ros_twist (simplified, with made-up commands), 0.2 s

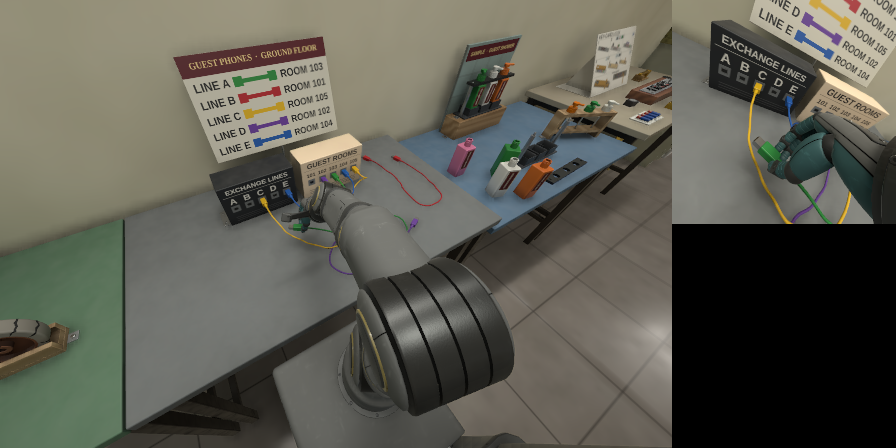R 424 -15 82, 9 27 -96, 94 -35 -1, 8, tips 12 26 104, 17 50 104, 5 44 105. Base. Camera 7 120 579, 57 -32 -75, -49 -87 0

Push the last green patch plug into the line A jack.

twist: {linear: {x: 0.064, y: 0.103, z: 0.006}, angular: {x: -0.02, y: 0.00, z: -0.70}}
gripper: {position: 0.000}
thumb: {thumb_x: -0.001, thumb_y: 0.006, thumb_z: 0.002}
index: {index_x: 0.005, index_y: -0.007, index_z: 0.001}
middle: {middle_x: -0.004, middle_y: -0.005, middle_z: 0.000}
cmd_vel: {linear: {x: 0.000, y: 0.000}, angular: {z: 0.00}}
